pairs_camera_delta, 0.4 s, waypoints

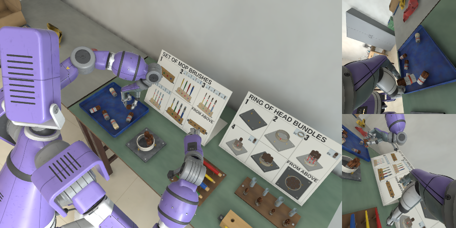R 91 134 1036, 25 24 94, -10 -96 27, 96, tips 15 -12 123, 21 106 124, 4 106 125, -13 107 122. L -200 -40 1230, -19 89 42, 91 32 -26, 10, tips 15 -28 124, 15 -62 126, 7 -44 63, -10 -42 56. Base. Camera 1062, 0 -63 -78

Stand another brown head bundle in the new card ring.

R: position x=+0 y=+0 z=+0 thumb thumb_x=+0 thumb_y=+0 thumb_z=+0 index index_x=+0 index_y=+0 index_z=+0 ring ring_x=+0 ring_y=+0 ring_z=+0 | L: position x=+14 y=+29 z=-20 rotation rx=-10.0 ry=-19.4 rz=-21.6 grip=-10 thumb thumb_x=+1 thumb_y=-14 thumb_z=-4 index index_x=+2 index_y=+13 index_z=-5 middle middle_x=+0 middle_y=+0 middle_z=+0 ring ring_x=+0 ring_y=+0 ring_z=+1
